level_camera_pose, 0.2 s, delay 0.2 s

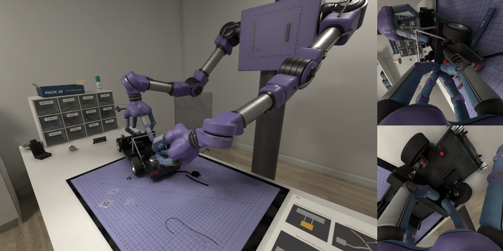R -247 316 839, 7 100 -1, 84 -6 54, 14, tips 0 -16 163, 146 0 157, 0 18 165, -146 0 157. L -114 288 591, -71 45 55, 68 64 36, 9, tips 0 14 179, 13 0 179, 0 -14 179, -14 0 179. Camera 390, -1 31 95, 100 3 0
R438579460507600499584494554014t500500500i500500500m500500500r500500500 L472572398429545555568564536009t500500500i500500500m500500500r500500500

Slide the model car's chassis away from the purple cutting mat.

R438569460508600499584494554013i499500500m500499499r501500500 L472573398430545555569563536008t500500501r489504504
